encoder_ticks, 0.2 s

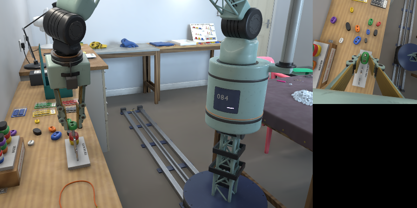R joints 17 50 95 -24 41 122, 782 -317 101, -13 -24 -96, -87 50 0, 33. Torso joints 222. Base. Camera 1313 403 485, -77 -53 -35, -57 82 0
2236,2615,3130,1776,2517,3441,33,222,0,0,2048

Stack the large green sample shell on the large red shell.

2236,2623,3131,1770,2508,3448,25,222,0,0,2048
